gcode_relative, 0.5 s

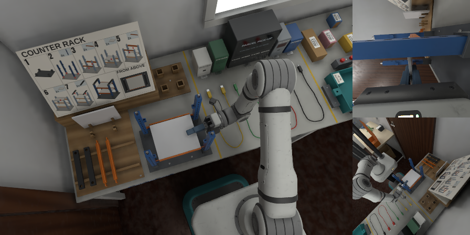R 439 104 915, -4 100 0, 3 0 -100, 5. Camera 206 235 1894, 30 -10 -95, -35 -94 -1

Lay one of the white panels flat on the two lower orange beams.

G91 G1 X2.1 Y-0.8 Z-4.1 A-0.1 B1.6 C0.0 S26.4
